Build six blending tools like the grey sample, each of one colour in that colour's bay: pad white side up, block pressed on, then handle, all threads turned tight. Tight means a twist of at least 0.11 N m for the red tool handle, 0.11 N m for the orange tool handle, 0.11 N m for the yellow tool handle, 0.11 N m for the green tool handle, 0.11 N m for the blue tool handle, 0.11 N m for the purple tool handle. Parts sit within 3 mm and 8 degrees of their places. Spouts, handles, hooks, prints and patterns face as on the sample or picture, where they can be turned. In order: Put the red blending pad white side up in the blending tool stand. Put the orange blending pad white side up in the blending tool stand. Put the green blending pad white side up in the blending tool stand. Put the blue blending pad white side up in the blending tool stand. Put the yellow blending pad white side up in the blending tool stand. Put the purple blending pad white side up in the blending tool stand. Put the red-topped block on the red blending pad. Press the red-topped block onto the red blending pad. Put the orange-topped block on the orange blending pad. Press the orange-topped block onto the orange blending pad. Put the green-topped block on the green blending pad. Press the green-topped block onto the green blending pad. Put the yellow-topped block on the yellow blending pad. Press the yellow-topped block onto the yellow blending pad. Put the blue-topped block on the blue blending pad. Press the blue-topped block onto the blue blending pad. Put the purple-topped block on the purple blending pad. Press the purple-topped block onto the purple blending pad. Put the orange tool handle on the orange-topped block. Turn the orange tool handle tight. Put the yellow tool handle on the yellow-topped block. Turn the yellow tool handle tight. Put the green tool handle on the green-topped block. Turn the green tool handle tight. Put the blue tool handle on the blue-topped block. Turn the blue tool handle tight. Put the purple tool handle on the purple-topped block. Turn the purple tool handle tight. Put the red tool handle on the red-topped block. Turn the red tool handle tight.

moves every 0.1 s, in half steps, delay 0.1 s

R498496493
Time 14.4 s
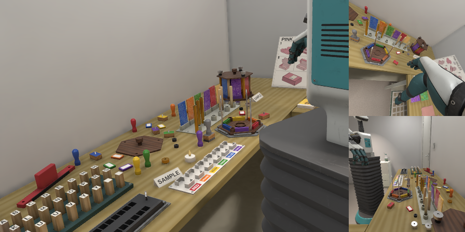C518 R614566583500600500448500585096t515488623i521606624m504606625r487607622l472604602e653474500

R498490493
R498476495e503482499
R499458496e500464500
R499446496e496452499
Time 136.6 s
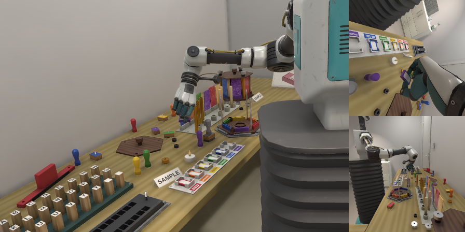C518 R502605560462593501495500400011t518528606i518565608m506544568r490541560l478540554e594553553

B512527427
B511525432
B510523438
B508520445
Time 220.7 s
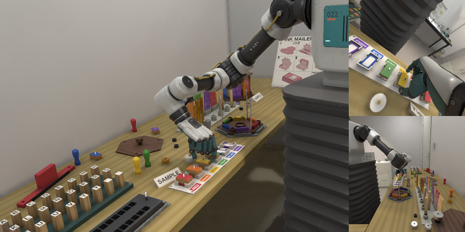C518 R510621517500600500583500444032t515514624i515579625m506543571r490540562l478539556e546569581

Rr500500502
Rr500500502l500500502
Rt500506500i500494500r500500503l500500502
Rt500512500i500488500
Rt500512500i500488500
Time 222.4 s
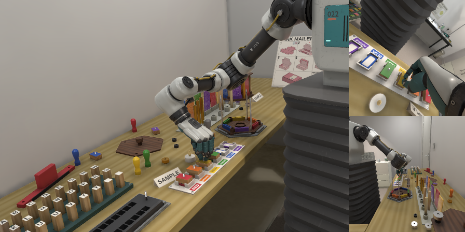C518 R510622516500600500583500444000t516538623i516555624m506543574r490540566l479539560e546570580

R500526500t501510497i502491497l501500497
Rt500509497m500500497r500500497l501500497
R499528502t500507498i501494498m500500497r500500497l501501498
Rt499506498i500495498m500500497l500500498
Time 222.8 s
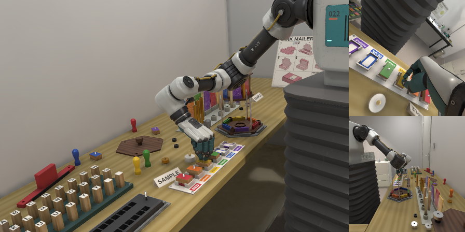C518 R510622516499600500583501444000t516537623i517553624m506544570r490540562l479539556e546570579

Rm500500497r500500497l500500498
Rt500506499m500500497l500500498
Rt500508498i501493498m500500497r500501497l500501498
Rt501512496i502489496m500500497l500501498
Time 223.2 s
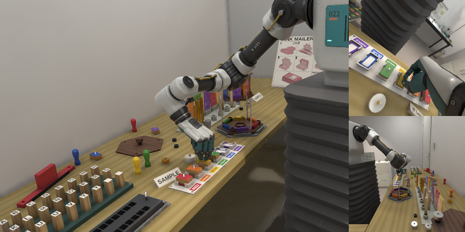C518 R510622516499600500583501444000t516538623i517554624m506544566r490540559l479540553e546570579

R500524500t501509497i502492497
R499512502t500503499i500497499m500500501r500499501l500499500
R499496502t500499500i500501500l500499501
R499482502t500496500i499504500
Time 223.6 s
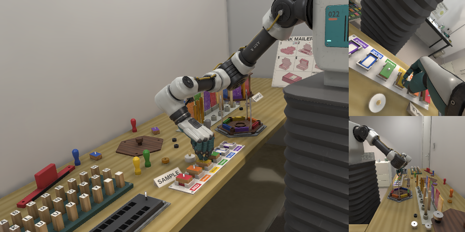C518 R510622517500600500583500444000t516537623i517554624m507544566r491540558l478540553e546570580

R503470499t500496500
R503470497
R503476497t499497501i499504501m500500502r500500503l500500503
Rt499497501i499505501m500501504
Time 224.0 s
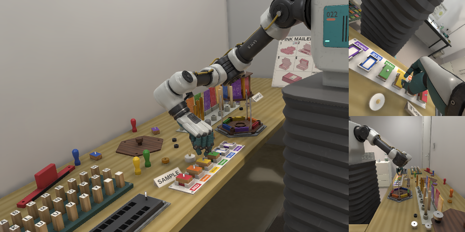C518 R510617517500600500583500444002t516533623i516558624m507544567r491540559l478539554e543565583

R501494498501500498500t499497501i499505501r500500503
Rt500498501i499504501m500501503r500500502l500500502
Rt500498501r500500502
R503496499t500493500i500507500m500500502r500500502l501500502
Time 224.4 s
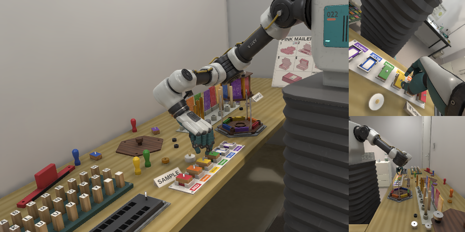C518 R510617517501600500583499444009t515530624i515564625m507545571r491539563l478539557e543565583

R503480499t500491500i500509500r500500502
R503466499t500493500l500500502
R501472498m499499501r500500502l500500502
Rr499501501
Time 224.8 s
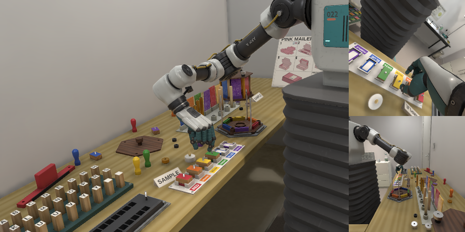C518 R510612517501600500583500444021t515522624i515572625m506545573r491539565l478539559e541561585

Rm500499501
Rm500499501
hold
B506498500
B517495500
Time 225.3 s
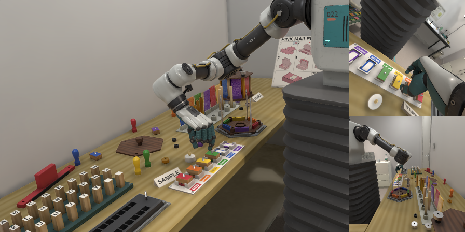C518 R510612517500600500583500444021t515521624i515572625m506543574r490540566l479539560e540561585

B529492500
B538490500
B543489500
B544489500
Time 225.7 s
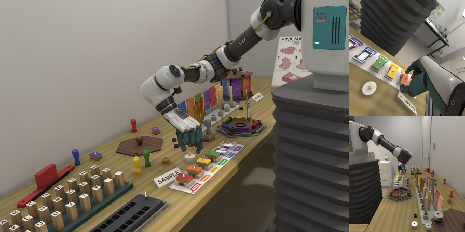C518 R498612511501600500583499444021t515521624i515572625m506543574r490540566l479539560e531562580

B541489500
B534491500
R508496503499500502500 B525493500
B514496500
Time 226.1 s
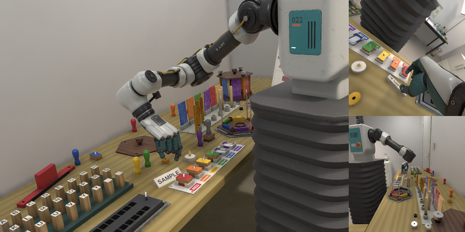C518 R482612503501600500583499444021t515521624i515572625m506543574r490540566l479539560e515561573

hold
hold
hold
hold
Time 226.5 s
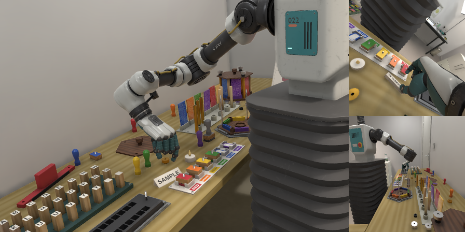C518 R482612503500600500583500444021t515521624i515572625m506543574r490540566l479539560e512560572

hold
hold
hold
hold
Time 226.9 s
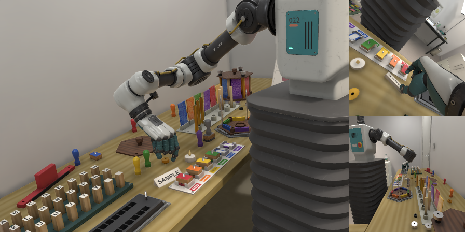C518 R481612503500600500583500444021t515521624i515572625m506543574r490540566l479539560e512561572

hold
R471494504500516500500
R437490511500532500500
R410486521500546500500
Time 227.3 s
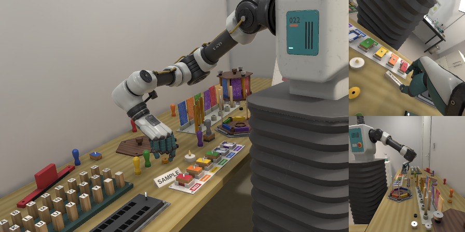C518 R477612504500600500578500438021t515521624i515572625m506543574r490540566l479539560e511560572

R398486529500556500500
R393488538502562501500
R395492543501562503500
R402496550499564502500
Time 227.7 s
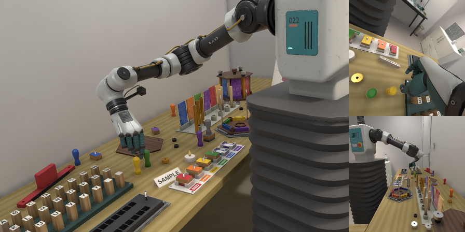C518 R453610512501600500543500410021t515521624i515572625m506543574r490540566l479539560e505549575

R403498559499566502500
R408500567502564501500
R414500573502564501500
R420500582501566503500
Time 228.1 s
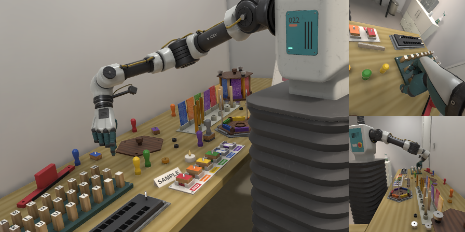C518 R433610526501600500497500400021t515521624i515572625m506543574r490540566l479539560e504544576

R427500586501564503500
R436500590501562503500
R440502596502562501500
R449514596502558501500
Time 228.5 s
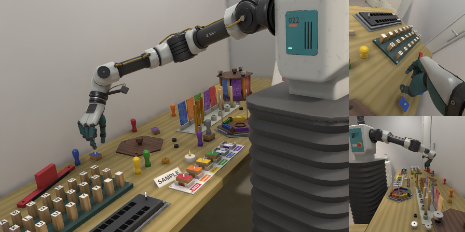C518 R418610546500600500452500412021t515521624i515572625m506543574r490540566l479539560e503539578

R458528587502550501500
R476540555501532503500
R493542521500514500500
R504530501
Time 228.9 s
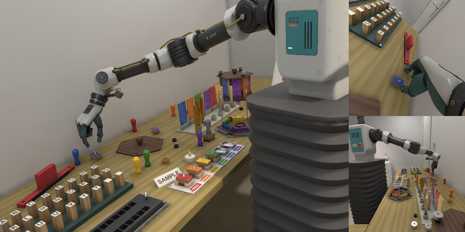C518 R411618559500600499432500427021t515521624i515572625m506543574r490540566l479539560e503546574

R506512496502500501500
hold
hold
hold
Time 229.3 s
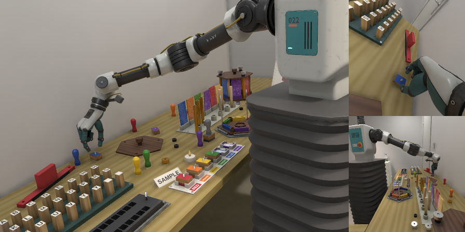C518 R412620558500600500432500427021t515521624i515572625m506543574r490540566l479539560e503548573

hold
hold
hold
R505494498
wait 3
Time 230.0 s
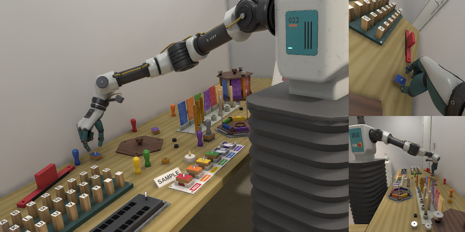C518 R412620558500600500432500427021t515521624i515572625m506543574r490540566l479539560e503547573

R503512497
R501528496
R504538495499500502500
R503532497
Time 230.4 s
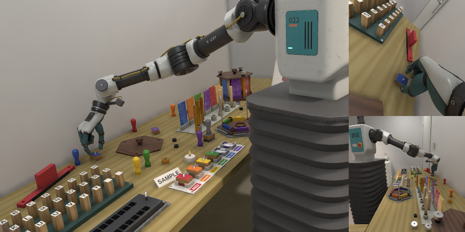C518 R411625558500600500432500427021t515521624i515572625m506543574r490540566l479539560e502552570

R505518498
hold
R504496499
hold
hold
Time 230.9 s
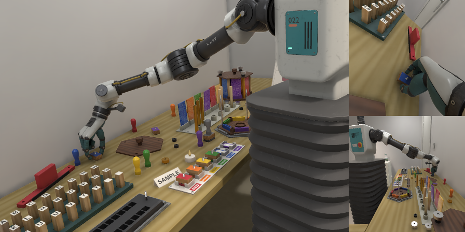C518 R412628558499600500432499427021t515521624i515572625m506543574r490540566l479539560e502553568

Rt501505500i500496500
hold
Rt500505500i500496500
Rt500504500i500496500
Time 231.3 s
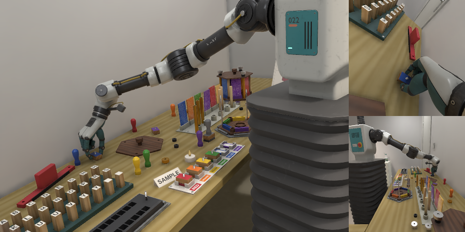C518 R412628558499600500432499427015t515526624i515569625m506543574r490540566l479539560e502553568

Rt500504500i500496500
Rt500504500i500496500
Rt500504499i500496499l500500499
Rt500511497i501489497m500500498r500500498l500500498
Rt501518494i502482494m500500497r500500497l501500497
Rt502519494i503481494m500500497
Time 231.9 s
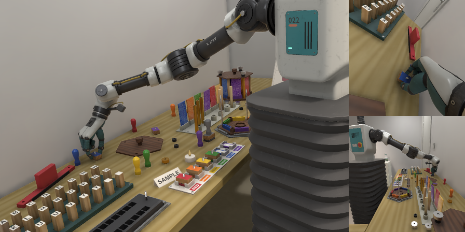C518 R412628558499600500432499427010t515529624i515566625m506543572r490540564l478540558e502553568

Rt502520494i503480494m500500497r500500497l501501497
Rt502519494m500500497r500500497
Rm500500497l500500498
Rm500500497r500501497l500500498
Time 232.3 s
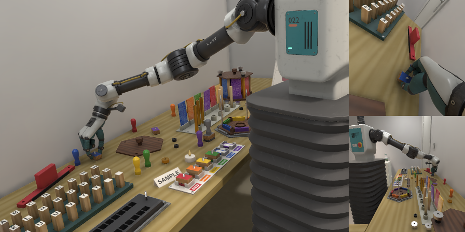C518 R412628558499600500432499427010t515529624i515566625m506543569r490540561l479540555e502553568

hold
R503490497m500500497r500501497l500501498
R504470495
R508448488500498500500m500501497r500501498l500501498
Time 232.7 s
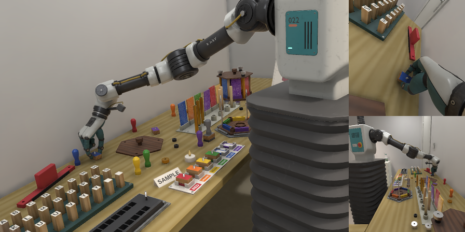C518 R411626558499600500432499427010t515529624i515566625m506543565r490541558l478541553e502552569

R519436458500494500500
R531440424500488500500
R541452404500484500500m500501499r500501499
R547462398500484500500
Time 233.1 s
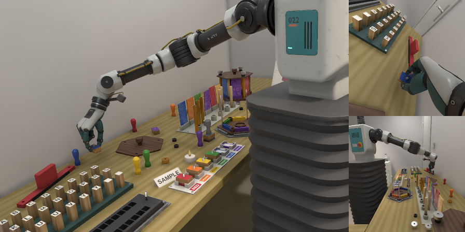C518 R416615545499600500438500422011t515529624i515566625m506545563r490542556l478542551e505541579

R550468397500484500500
R553470398498484499500
R556472401498482499500
R560474403500482500500
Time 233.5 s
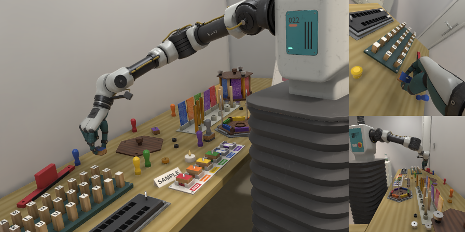C518 R427610523499600500448500415011t515529624i515566625m506545563r490542556l478542551e506536581

R563482406500482500500
R568490405498482499500
R573496407498482499500
R577498411500482500500
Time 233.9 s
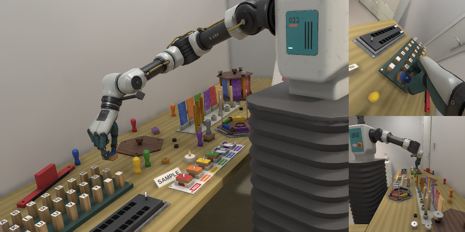C518 R439608506499600500458499409011t515529624i515566625m506545563r490542556l478542551e508543580

R578498413500482500500
R581498416500482500500
R584500420500482500500
R586500425500482500500
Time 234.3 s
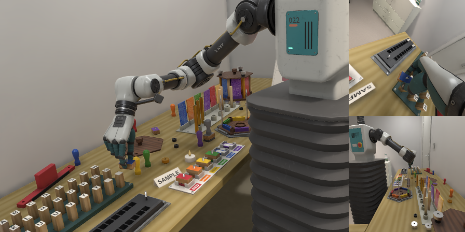C518 R457608486499600500471500404011t515529624i515566625m506545563r490542556l478542551e517568569

R590500426500482500500
R593502429501484498500
R596502432501484498500
R595500436498482499500
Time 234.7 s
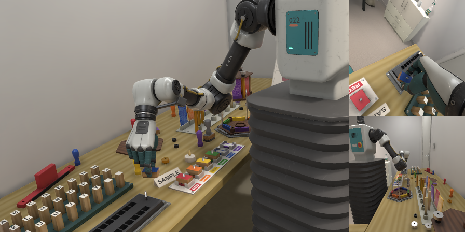C518 R476609472499600500483500401011t515529624i515566625m506545563r490542556l478542551e531588548

R585498447498484499500
R570500459501488498500
R540500476
R516498491
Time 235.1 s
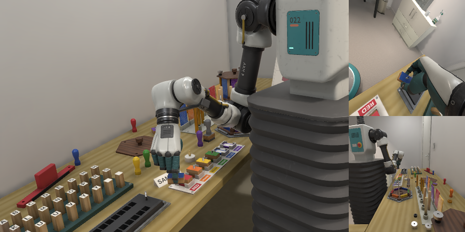C518 R490609463500600499492499400011t515529624i515566625m506545563r490542556l478542551e547596529

hold
hold
hold
hold
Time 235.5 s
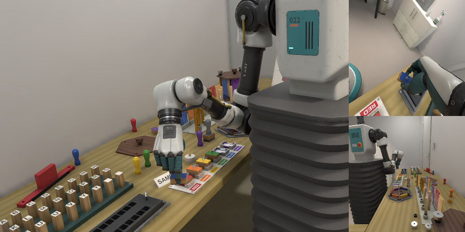C518 R490609463500600499492499400011t515529624i515566625m506545563r490542556l478542551e547596529

R501500496
R499500497
R499500497
hold
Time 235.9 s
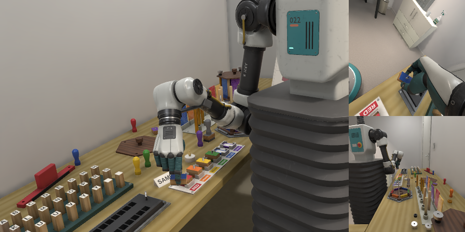C518 R490609463500600500492500400011t515529624i515566625m506545563r490542556l478542551e547596529

hold
hold
B498500497
B492499487
B484498472
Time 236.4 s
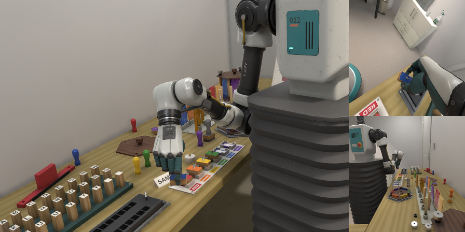C518 R490609464500600500491500400011t515529624i515566625m506545563r490542556l478542551e548596530

R505494504499500502500 B475497457
B467496445
R508496503 B461496436
B457496428
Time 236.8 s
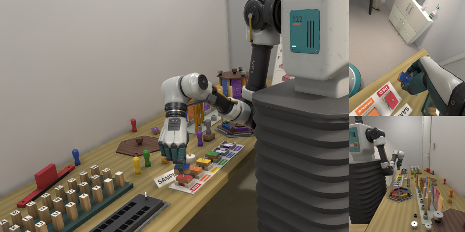C518 R496609486500600500478500403011t515529624i515566625m506545563r490542556l478542551e565596546

B456496425
B457496426
B458496429
B463497436
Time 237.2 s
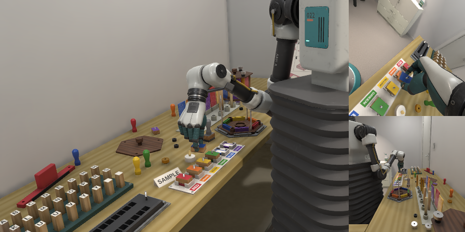C518 R509609515499600500459499409011t515529624i515566625m506545563r490542556l478542551e584596558

R499498497 B468497445
B475497457
B483498471
B493499487
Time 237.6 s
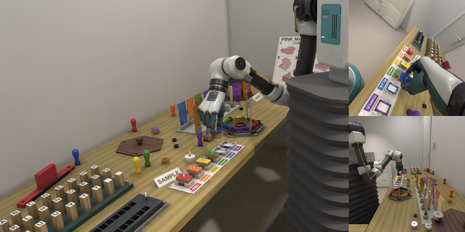C518 R527609540499600500444499417011t515529624i515566625m506545563r490542556l478542551e608596569

hold
hold
hold
hold
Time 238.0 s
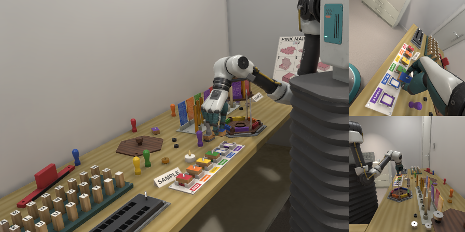C518 R526609541499600500443499418011t515529624i515566625m506545563r490542556l478542551e609596570

hold
hold
hold
hold
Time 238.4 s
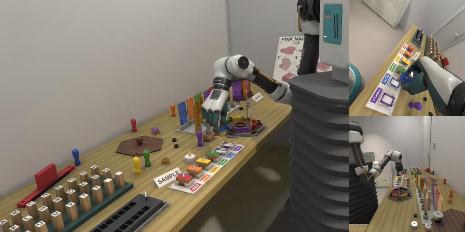C518 R527609541499600500443499418011t515529624i515566625m506545563r490542556l478542551e609596570

R501524498
R503548497
R505552498
R503540497
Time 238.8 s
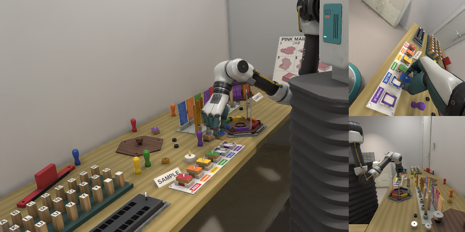C518 R527614541499600500443499418011t515529624i515566625m506545563r490542556l478542551e611596569

R501524498501500498500
R501510498
hold
R501498498
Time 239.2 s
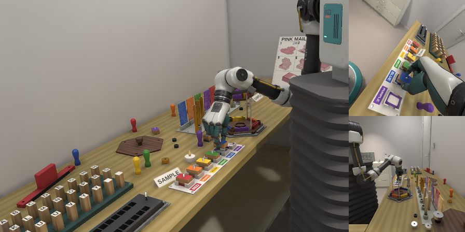C518 R528621541500600500443500418011t515529624i515566625m506545563r490542556l478542551e614596568

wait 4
Rt501519494
R500498500
hold
hold
